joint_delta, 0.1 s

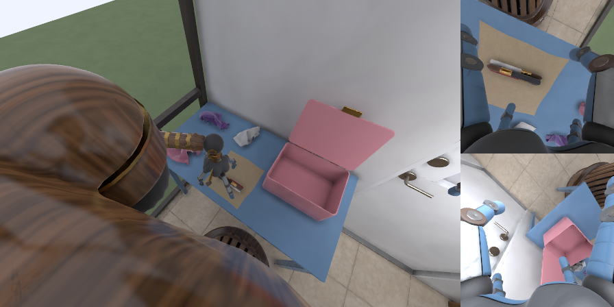R joints 80 97 -81 114 99 -96 -55, 562 -470 1255, 0 -1 -100, 0 100 -1, 169, tips 0 -95 179, 146 0 157, 0 94 179, -146 0 157. L joints 90 66 -129 138 45 -86 35, 352 304 884, 0 0 -100, -91 41 0, 168, tips 0 94 179, 143 0 161, 0 -94 179, -145 0 159. Torso joints 459. Base. Head 35 58. Camera 90 39 1685, 43 31 -85, 57 -82 0

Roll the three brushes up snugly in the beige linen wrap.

R498493491555500515553486t500505500i499500500m500489500r501500500 L503524496503509520455486t500495500i504500496m500511500r499500499 B500500500 E499500
